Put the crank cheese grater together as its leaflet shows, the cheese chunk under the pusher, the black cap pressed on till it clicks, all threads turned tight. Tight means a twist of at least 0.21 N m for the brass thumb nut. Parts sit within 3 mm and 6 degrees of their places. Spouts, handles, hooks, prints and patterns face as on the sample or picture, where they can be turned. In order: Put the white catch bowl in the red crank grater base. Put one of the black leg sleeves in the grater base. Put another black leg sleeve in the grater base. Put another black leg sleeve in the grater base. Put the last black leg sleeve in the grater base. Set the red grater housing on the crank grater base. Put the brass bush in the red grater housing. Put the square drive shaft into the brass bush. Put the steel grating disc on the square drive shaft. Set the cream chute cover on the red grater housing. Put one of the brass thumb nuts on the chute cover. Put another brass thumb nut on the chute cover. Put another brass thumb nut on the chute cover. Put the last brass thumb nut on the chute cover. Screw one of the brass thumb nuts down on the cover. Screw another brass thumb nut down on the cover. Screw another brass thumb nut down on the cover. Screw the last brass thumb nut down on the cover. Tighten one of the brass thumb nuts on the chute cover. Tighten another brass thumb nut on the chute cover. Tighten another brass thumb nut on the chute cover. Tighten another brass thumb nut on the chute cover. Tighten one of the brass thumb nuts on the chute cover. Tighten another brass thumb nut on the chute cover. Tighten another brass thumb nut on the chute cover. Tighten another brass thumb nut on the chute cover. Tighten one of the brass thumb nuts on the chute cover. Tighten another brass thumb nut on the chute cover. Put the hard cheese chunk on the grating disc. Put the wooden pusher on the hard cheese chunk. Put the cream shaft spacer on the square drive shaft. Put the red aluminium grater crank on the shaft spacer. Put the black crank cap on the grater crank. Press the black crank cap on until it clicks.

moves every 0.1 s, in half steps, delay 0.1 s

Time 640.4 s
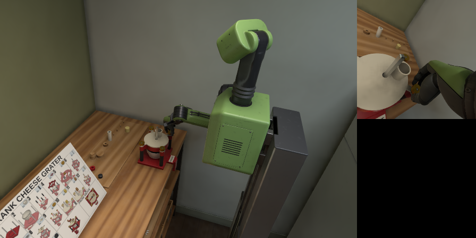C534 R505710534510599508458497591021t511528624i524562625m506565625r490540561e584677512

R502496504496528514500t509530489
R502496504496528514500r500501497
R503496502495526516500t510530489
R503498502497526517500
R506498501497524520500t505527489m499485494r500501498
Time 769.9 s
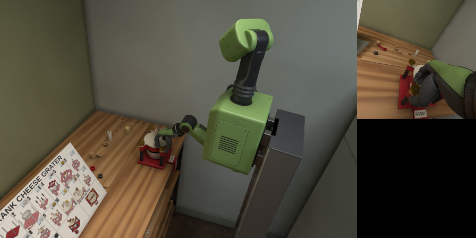C534 R496710499491599495422496562039t515520624i524573625m506575625r490541566e583694468

R498500495516472489500t501516497i499492498m500494498r500500497
R498500495517472490500t501516497i499493499m500493499
R498500495517472492500t499493501i501504501m500501501r500499502
R497500497518472493500t499490502i501507502
R496500498518472495500t499488502
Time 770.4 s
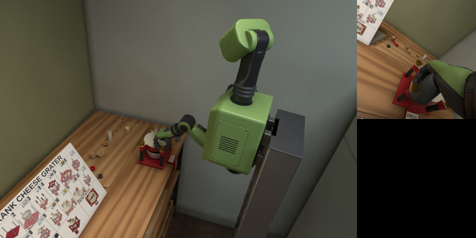C534 R496710499500600507409496541025t516529623i523568624m506569624r490540564e581695465

R499502497518474495500t500496500i500502500
R500500496518474495500t500501500
R502500495518474495500
R502500496512484499500
R500500500504494500500
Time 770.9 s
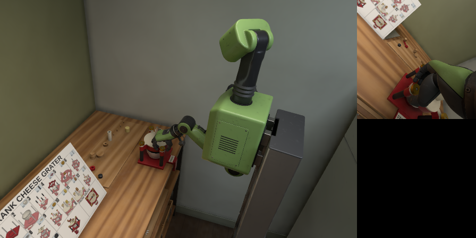C534 R496710499501597525401497515037t515521625i524573625m506573625r490540566e582695461

hold
hold
R498502499t500505500i500496500m500496500
Rt500506500i500495500m500495500
Ri500495500
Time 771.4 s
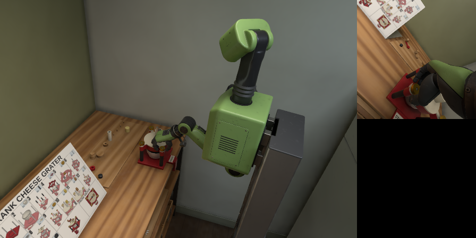C534 R496710499500596526401497514030t515525625i524570625m506570625r490540566e581695461

Rt500505500i500495500m500495500
Rt500500499i500495500m500495500
R500500500497502501500i500495500m500495500
R499500502490512502500t500502500i500499500m500499500
R499500502483522504500t501514497i499496499m500496498r500501498
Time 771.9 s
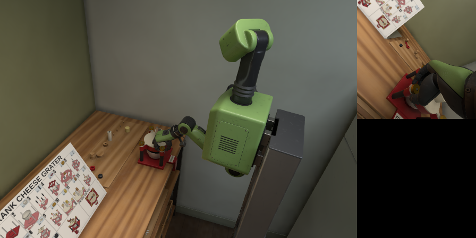C534 R496710499501597524402496518025t515525624i524564626m506565626r490540566e581695462

R500498504481526505500t503526493i498491497m500491496r500500497
R500498504482528505500t504533488i498486495m499486494r500500497
R498498504482528507500t504528490i498488495m499487494r500500497
R498498505482528507500t504528489i498487495m499486494r500500497
R499498506483528508500t503528489m500485494r500500497
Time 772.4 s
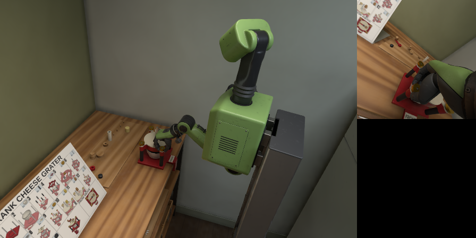C534 R496710499499600506410497543019t515529624i523562624m506565625r490540562e581695465

R501498507483528510500r500500497
R501498507484528511500r500501497
R503498508484528512500
R504500506484528512500t507530488i498490497m499485494r500501498
R504500506484528512500
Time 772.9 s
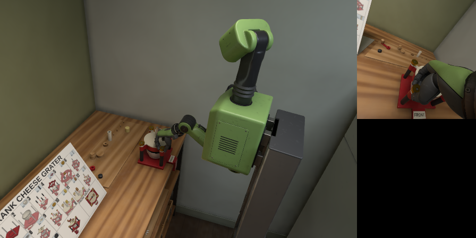C534 R496710499489599493423496564019t511529624i523560624m507566625r490541558e584694467

R506502507483528514500
R506502507485526515500t509530488r500501499
R506502507490516509500
Rt512530488i498491496r500501499
hold
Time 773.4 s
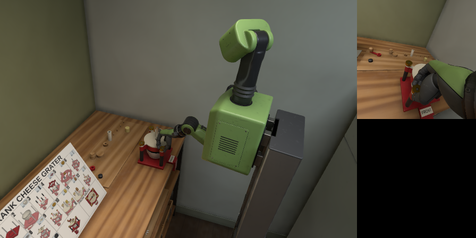C534 R496709499478597486435496576019t510529624i523560625m507567625r490542556e588693468

hold
Rt506516495i499495498m499491497
Rt499500500i500499500m500499500
Rt499499500i500501500m500501500
Rt500498500i500503500m500503500
Rt500498499i500504500m500504500
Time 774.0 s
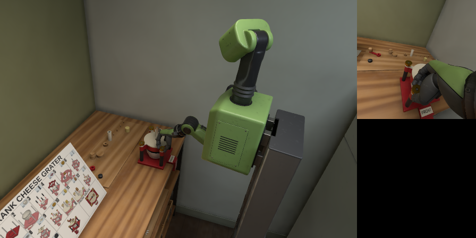C534 R496709499478597486436497576023t510527624i524562625m508567625r490543556e588693468

Rt501493499i500509500m500509500r500499503
R502502501500500500500t503491500i500512500m499512501r500499505
Rt504494501m499512501r500499505
Ri500504500m498510501r500499506
Rr500499505
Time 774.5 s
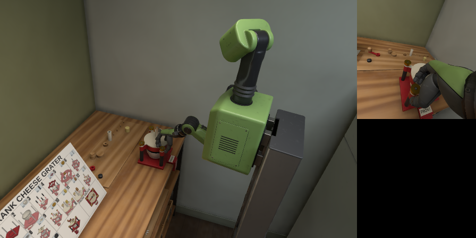C534 R496710499478596486436497577044t513518624i524576625m507578625r490541561e589693469

Rt501501500
Rm499503501
Rm499502502r500500501
Rm500501502
hold
R498504499502494496500t500502500i500497500m501496500
R496504498509484489500m500495500
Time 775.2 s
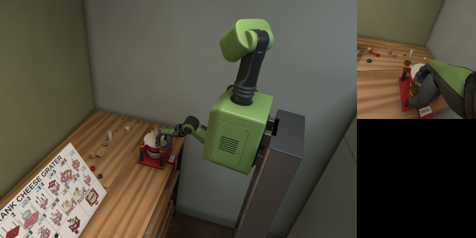C534 R496709500479597487435496576044t515519624i524575625m506580626r490540566e588693469

R495504496513476486500m500495500
R494502493514474484500m500495500
R496502494515472485500t501503499m500499499
R498502495516472488500t501509499i499497500m500497499r500500498
R498500495516472489500t501514497i499494499m500495498r500500497
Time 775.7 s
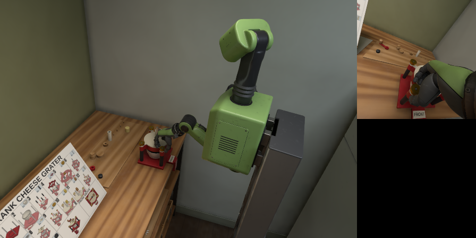C534 R496710499492600496420496560037t515522624i524572625m506575625r490540566e584694468

R497500497516472489500i499494499r500500497
R497500497517472490500t499493501i501503501m500500501r500500502
R497500497517472492500t499490502
R497500497518472493500t498489502
R499500497518472495500t499496500
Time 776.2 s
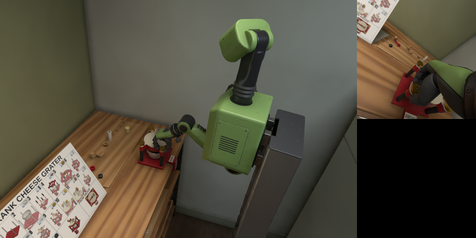C534 R496710499501599512406497534037t515520625i524572626m506573625r490540566e581695465

R500500496518472495500t500501500
R501500494519474495500
R500502496514480497500
R501502498507490499500
hold
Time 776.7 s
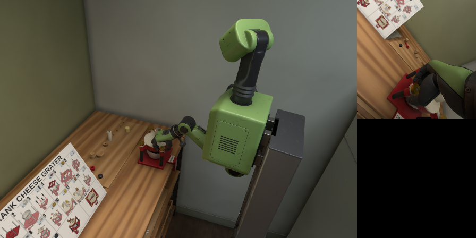C534 R496710499500597526401496515037t515521625i524572626m506573625r490541566e581695461

hold
Rt500505500i500495500m500496500
Rt500506500i500494500m500495500
Rt500506500i500494500
Rt500506499i500494499m500495500
Rt500501499i500494499m500495500
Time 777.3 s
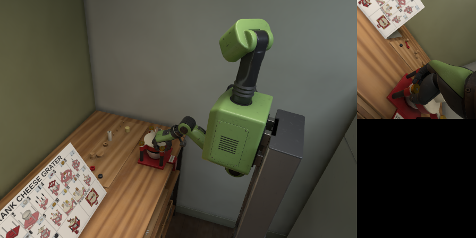C534 R496710499500597526401496515026t515526625i524566626m506568625r490541566e581695461

R497500501498502499500t500501500i500499500m501500500
R499498502491510500500t501513497i499494499m500496498r500500499
R499498502485522504500t503526492i498490497m500491496r500500497
R498498504482526505500t504533487i497485495m499486494
R498498505482528505500r500500497
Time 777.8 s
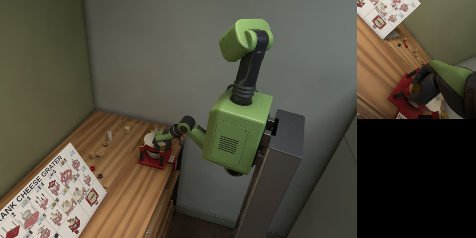C534 R496710499501598518403496525022t514528624i524564625m506566625r490541564e581695463

R498498505482528507500i497484494m499486494r500500497
R498496505482528507500
R499498506483528508500i498486495r500500497
R500498509483528510500m500485494
R501496507484528512500r500501497
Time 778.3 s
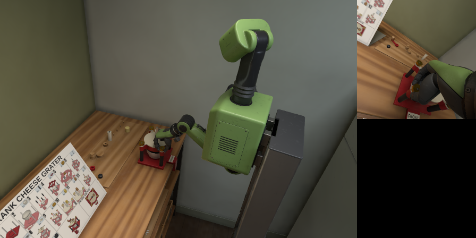C534 R496710499498600502413497549019t515530624i524561625m506566624r490541560e581695466

R501498507484528512500
R503498508484528512500
R503498508484528512500t506530488i498490496r500501498
R504500506485528515500
R506500507485526515500t509531488r500501499
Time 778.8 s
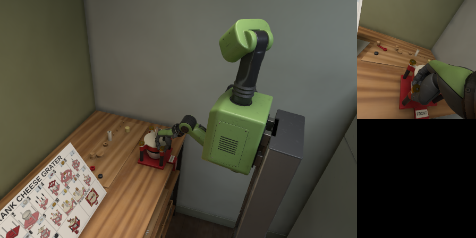C534 R496710499485598489429497570018t511529624i524559624m508566624r490542557e586694468

R504500506492516509500
R504502506497506503500
Rt511531488
hold
Rt509524492i498493497m498488495
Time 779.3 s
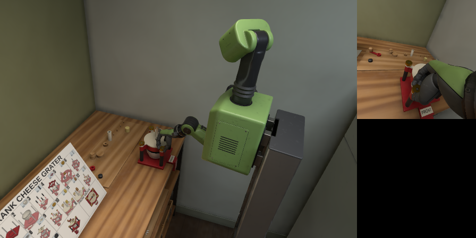C534 R496710499478597486435496576019t511529624i524560624m508567624r490543556e588693468

Rt503508498i499498499m499496499
Rt500499500i500501500m500501500
Rt500498500i500502500m500502500
Rt500498500i500503500m500503500
Rt500497500i500503500m500504501
Rt502491500i500512500m499511501r500498504
Rt503492500i500513500m499513501r500499505
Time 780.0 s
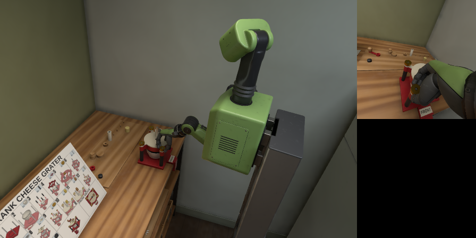C534 R496710500478597486436497576026t511525624i525564625m508569624r490543556e588693469

Rt503495500i499510500m498513501r500499505
Rt502499500i499502500m498510501r500499506
R498502499t501501500
R498502499
Rm499503501
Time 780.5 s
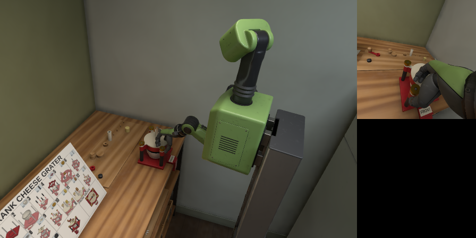C534 R496709500478597486436497577045t514519624i524575625m506582625r490540565e588693469

Rm500502501r500500501
Rm500501501
Rt501502500i500498500m500499501
R498502499505490493500m501496500
R497502497512480488500m501496500
R496502494515474485500m500495500
R496502494515472485500m500495500
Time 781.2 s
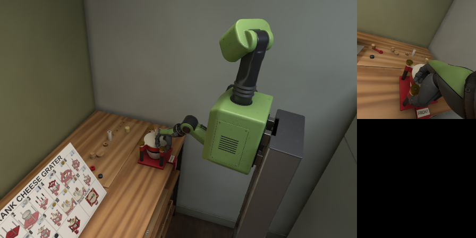C534 R496710500486599491427496568040t515521624i524573625m506578625r490540566e585694468

R497500497515472485500m500495500
R497500497516474488500t500501500m501500500
R497500497516472489500t500508499i499497500m500498500r500500499
R498500495517472490500t501514497i499493499m500496498r500500497
R498500495517472492500t500501500i500500501m500499500r499500500
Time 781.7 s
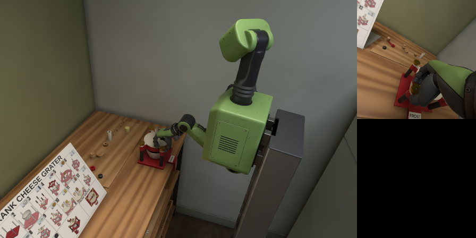C534 R496710499499600504411497546030t515527623i523570625m506573624r490540565e581695466

R500500496517472492500t499494501m500500501r500500501
R499500497518472495500t499492502i501504501r500500502
R499502497518472495500t500495501
R500502496518474495500t500499500
R500500496517476496500
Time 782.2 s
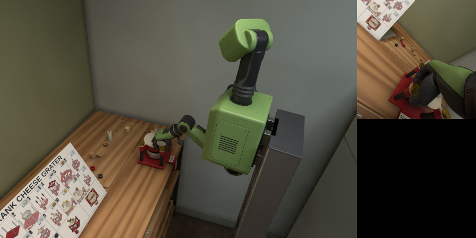C534 R496710499501598521402497522038t515520625i524573626m507573625r490540566e581695463

R502500496512484499500
hold
hold
hold
Rt500505500i500494500m500495500
R498500499
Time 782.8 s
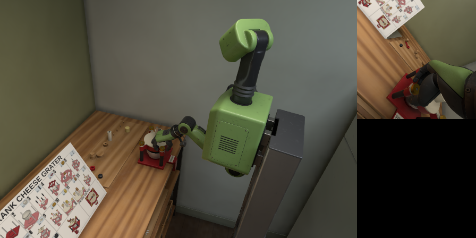C534 R496710499500597526401496515037t515521624i524572626m507573625r490540566e581695461

Rt500505500i500494500m500495500
Rt500505500i500494500m500495500
Rt500499500i500494500m500495500
R499500502498502499500t500499500i500493500m500499500
R499500502493510501500t501512497i499494498m500495498r500500499
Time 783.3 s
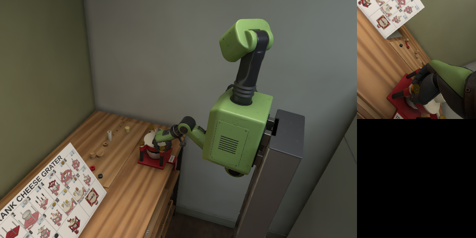C534 R496710499500597526401496515025t515525625i524564626m507566626r490540566e581695462

R501500503486520503500t502525492i498490496m499490495r500500497
R502500505481526505500t503530490i497489495m499488495
R500498504480528506500t503523493i498490496m499491496r500500497
R498498504482528507500t504525492i497488496m500490496r500500497
R499498506482528507500t506528490i498487495m500488495
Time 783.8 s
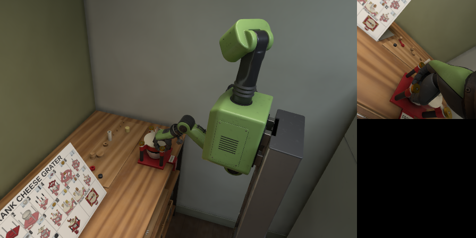C534 R496710499501599511406497535021t513527624i524562625m506565625r490540562e580695465

R499498506483528508500t507531488i497486495m500486494r500500497
R502498505483528510500
R502498505484528511500r500501497
R503498508484528512500t504528489
R504498506484528512500
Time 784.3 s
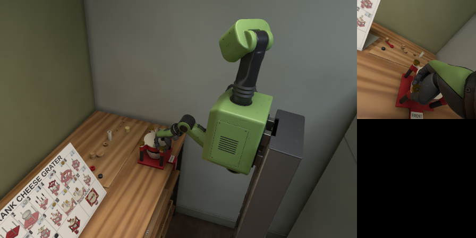C534 R496710499493600496419497558019t514529624i523560625m507565625r490541558e583694467

R504500506484528512500t505529489i498489496r500501498
R506500507485528515500
R506500507485526515500t508530488r500501499
R506502507490516509500
R504502506497506503500
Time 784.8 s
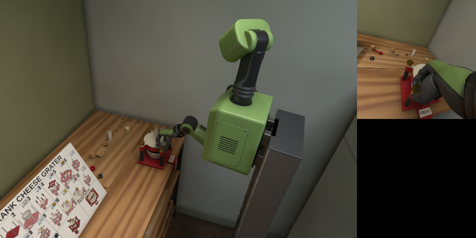C534 R496710499479597486435497576019t511529624i523560625m508566625r490542556e588693468

hold
Rt511530488m497484494r500501500
Rt509523493i499492497m498488496
Rt503508498i500497499m499496499r500500499
Rt500499500i500501500m501501500r500499500
Rt500498500i499503500m501502500
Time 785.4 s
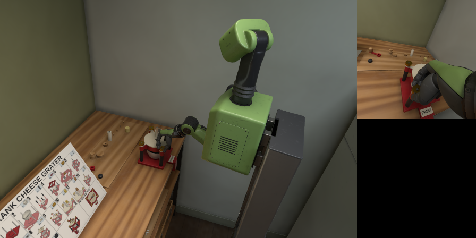C534 R496710499478596486435496576020t511528624i524560625m507566625r490543556e588693468

Rt500498500i499504500m501504500
Rt500497499i500504500m500505500
Rt502491500i500512500m499511501r500499504
Rt503493500i500513500m499512501r500499505
Rt503496500i500508500m498511501r500500506
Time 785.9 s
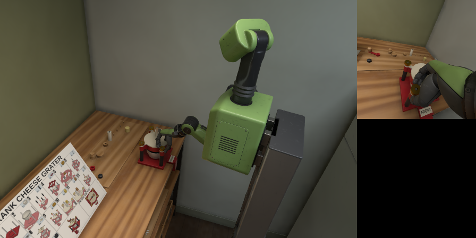C534 R496710500478596486436497577040t513519624i523573625m507575624r490541559e588693469

Rt502500500i500502500m498509501r500499506
Ri500499500m498506501r500499505
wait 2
Rm500502501
Rm500501501
R500502500501498498500t500502500i500498500m501499501
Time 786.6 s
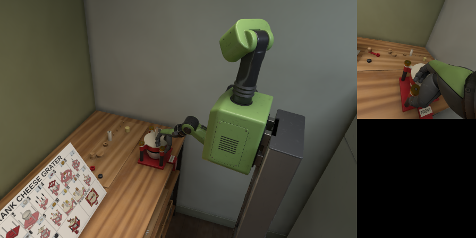C534 R496709500478596486436497577044t515519624i523575625m506581625r490540566e588693469

R499502497505490493500m501496500
R497502497510480487500m500496500
R495502496514474484500m500495500
R495502496515472485500m500496500
R497502497516472488500m500496500
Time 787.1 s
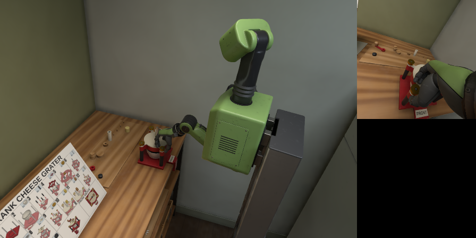C534 R496710500490599493423497564039t515520624i523573625m506576625r490540566e584694468

R498500495516472489500t501505500i500498500m500499500
R498500495516472489500t501512498i500494499m500496499r500500497
R497500497516472489500t501517496i500491498m500494498
R497500497517472490500t499496501i500502501m500499501r500500501
R497500497518472493500t499491501
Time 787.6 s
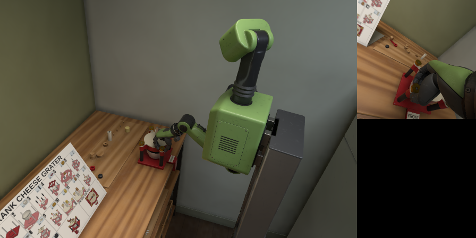C534 R496710499500600507409497542026t516528623i523567624m506570624r490540564e581695466

R497500497518472495500t498490501
R500502496518474495500t499495501m500501500
R502500496518474495500t500500501
R502500496517474496500t500502500
R500500496512484499500
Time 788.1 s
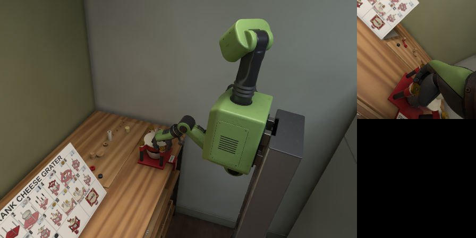C534 R496710499501597524402497517038t515520625i523573626m506573625r490540566e581695462

hold
R500500500
hold
Rt500504500i500494500m500496500
R500500500t500505500m500495500
Rt500505500i500493499m500495500
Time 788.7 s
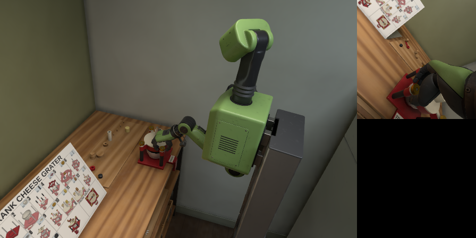C534 R496710499500597526401496515030t515524624i523568626m506569625r490540566e581695461

Rt500504500i500493499m500495500
Rt500504500m500495500
Rt500501500i501500500m500499500
R500500500498502499500t501512497i499495499m500496498r500500499
R501500503493510501500t502524492i498490496m500490495r500500497
R498500504486520503500i498489496
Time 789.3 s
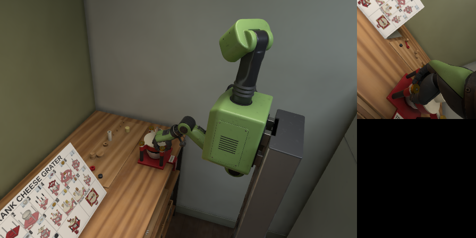C534 R496710499501597525401497516023t515527624i524564625m506566625r490540565e581695462

R498498504481526505500t503522493i498488496m499489496r500500497
R498498504480528506500t504523493r500500497
R500498504482528507500t506526491i498487496m499488496
R500498504482528507500t508530489i498486496m500487495r500500497
R499498506483528508500t509531488i498486495m500486494
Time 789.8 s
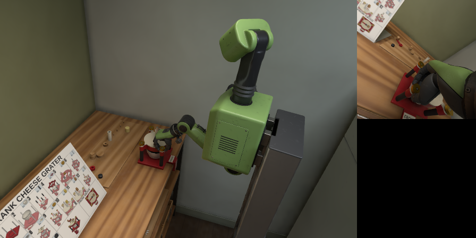C534 R496710499500600508408497540021t511528624i524563625m506565625r490540561e581695465

R499498506483528510500r500501497
R502498505484528511500t509531488
R503498508484528512500
R503500508484528512500m499485494r500501498
R504500506484528512500
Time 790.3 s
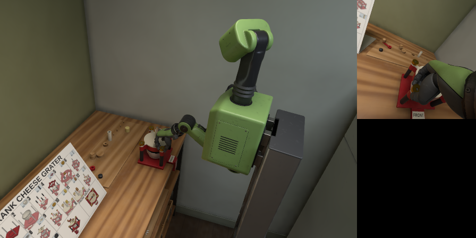C534 R496710499491599494422497562019t514529624i524560624m507565624r490541557e584694468

R504500506485528515500
R506502507485526515500
R506502507490516509500i498490497r500501500
hold
Rt510530488i498490496
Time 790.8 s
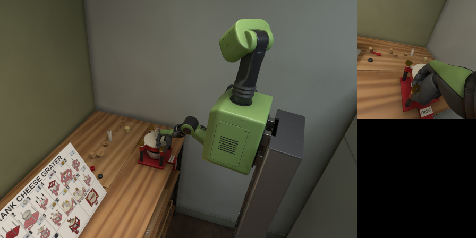C534 R496710499478597486435497576019t512529624i524560625m507566625r490543556e588693468

hold
Rt508523492i498493497m498488496
Rt503508498i499498499m499496499
Rt500499500i500501500m500501500
Rt500498500i500502500m500502500
Rt500498500i500503500m500504500
Rt500497499i500503500m500505500
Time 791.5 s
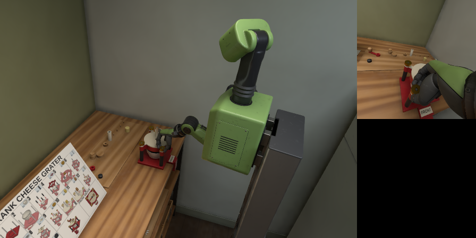C534 R496710500478596486436497577025t512525624i524563625m507567624r490543556e588693469

Rt502491500i500512500m500512501r500498504
R501502498500500500500t503493500i500514500m499512501r500499505
Rt502496500i500510500m499512501r500499505
Rt501500500i500502500m499509501r500499506
Rm499506501
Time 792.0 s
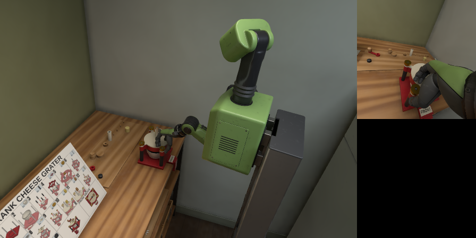C534 R496710500478596486436497577045t514518624i524577625m506580624r490541562e588693469

Rr500499504
Rt501500500
Rm499502501
Rm500501501
R500502500501498498500t500502500i500498500m500499501
R498502499506490492500m500496500
R497502497513480486500m500495500
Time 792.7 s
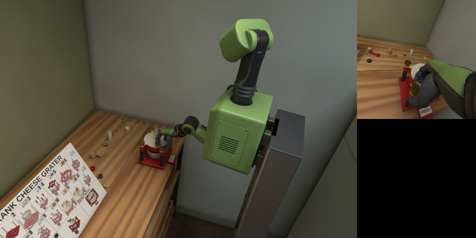C534 R496709500479597486435496576043t515519624i524574625m506581625r490540566e587693469

R495502496515474485500m500495500
R495502496515472485500m500496500
R498502495515474487500t500499500m500501500
R498500495516474489500t501506500i499497500m500498500r500500499
R497500497516472489500t501513498i499493499m500495499r500500497
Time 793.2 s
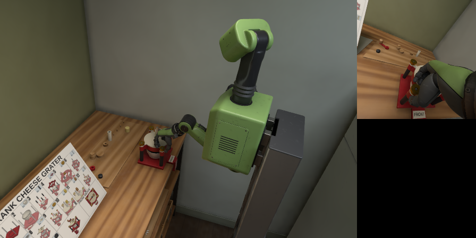C534 R496710499494600497419497558040t515520624i524573625m506576625r490540566e582694467

R497500497517472490500t502520495i499490498m500491497
R500500496517472490500t499495501i500503501m500499501r500500501
R497500497518472493500t499491501
R497500497518472495500t498489502i501507501
R500502496518472495500t499496500i500502500
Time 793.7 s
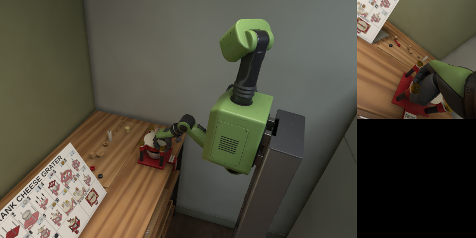C534 R496710499501599512406496534035t515522624i523572626m506572625r490540566e581695464

R502500496518472495500
R502500496518474495500t500502500
R499500497512484499500
hold
R500500500
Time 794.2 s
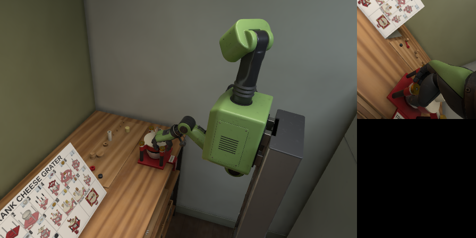C534 R496710499500597526401497514037t515521624i523573625m506573626r490540566e581695462

hold
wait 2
Rt500505500i500495500m500494500
R500502500
Rt500505500i500495500m500494500
Rt500505500i500495500m500494500
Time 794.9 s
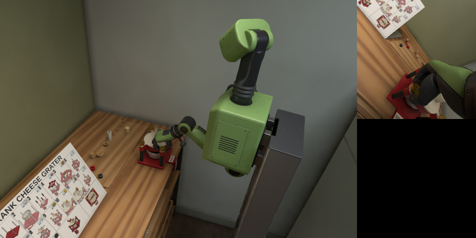C534 R496710499500597526401496515028t515525625i523569625m506567626r490540566e581695461

Rt500505500i500495500m500494500
R500500500498502499500t500500499i500495500m500499499
R499500502491512500500t501507498i500497499m500495498
R499500502484522502500t502519494i499492497m500490495r500500498
R498498504481526505500t503529490i498488496m500485494r500500497
